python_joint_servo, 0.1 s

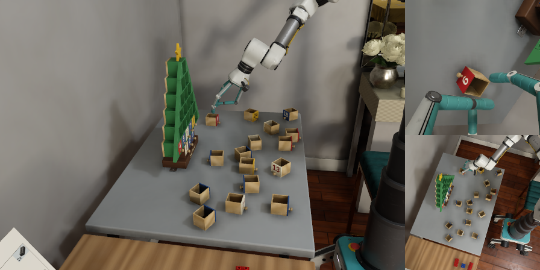R joints 81 60 -121 107 33 -46 87, 626 -343 70, 50 -6 -87, 86 -12 50, 57, tips 0 30 179, 33 18 200, -33 19 199. Torso joints 447. Camera 516 976 653, 12 -88 -47, -99 -12 -5
arm.servo_j([1.417, 1.046, -2.116, 1.866, 0.584, -0.806, 1.512])
arm.gripper.move(0.057)
arm.move_thumb(0.000, 0.030, 0.179)
arm.move_index(0.033, 0.018, 0.200)
arm.move_middle(-0.033, 0.019, 0.199)
torso.move(0.447)

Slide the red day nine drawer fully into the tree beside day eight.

arm.servo_j([1.408, 1.045, -2.114, 1.858, 0.577, -0.807, 1.520])
arm.gripper.move(0.058)
arm.move_thumb(0.000, 0.029, 0.180)
arm.move_index(0.033, 0.018, 0.199)
